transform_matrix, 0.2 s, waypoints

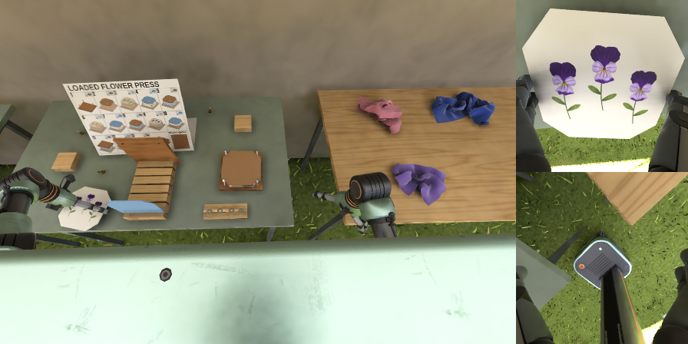R 300 -284 95, 0 -1 -100, -67 -74 1, 126, tips 0 -98 130, 12 96 133, -12 96 132. L 368 654 30, -1 0 -100, -21 -98 0, 126, tips 0 88 138, 12 -86 139, -12 -87 139. Base. Camera 115 -1 803, 45 -2 -89, -3 -100 0
right matrix: 0.745 -0.668 -0.001 0.300 -0.668 -0.745 -0.008 -0.284 0.004 0.007 -1.000 0.095; gripper: 0.126; thumb: 0.000 -0.098 0.130; index: 0.012 0.096 0.133; middle: -0.012 0.096 0.132
left matrix: 0.978 -0.209 -0.006 0.368 -0.209 -0.978 -0.002 0.654 -0.005 0.003 -1.000 0.030; gripper: 0.126; thumb: 0.000 0.088 0.138; index: 0.012 -0.086 0.139; middle: -0.012 -0.087 0.139
base: 0.000 0.000 0.000

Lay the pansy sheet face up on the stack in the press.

right matrix: 0.745 -0.667 0.003 0.301 -0.667 -0.745 -0.011 -0.283 0.010 0.006 -1.000 0.095; index: 0.012 0.097 0.132; middle: -0.012 0.097 0.132
left matrix: 0.978 -0.209 0.004 0.368 -0.209 -0.978 -0.001 0.654 0.004 0.000 -1.000 0.034; thumb: 0.000 0.076 0.144; index: 0.012 -0.077 0.143; middle: -0.012 -0.077 0.144
base: 0.000 -0.001 0.000
